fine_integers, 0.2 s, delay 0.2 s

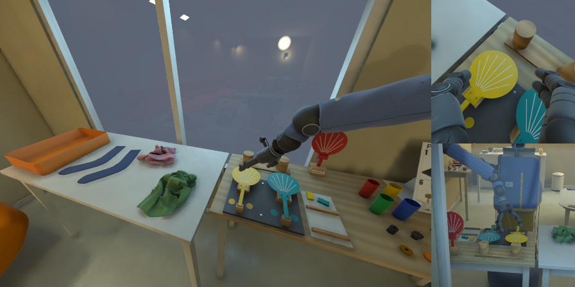R 743 33 121, 42 36 -83, 63 -78 -2, 131, tips 0 -78 177, 15 75 178, -15 76 178. Camera 141 26 579, 81 30 -50, 34 -94 -1
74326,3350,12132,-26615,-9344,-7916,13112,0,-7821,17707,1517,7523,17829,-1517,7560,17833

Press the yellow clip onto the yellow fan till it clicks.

74248,1273,12336,-27922,-5247,-7821,10432,0,-6737,17720,1517,5696,17827,-1517,5734,17830
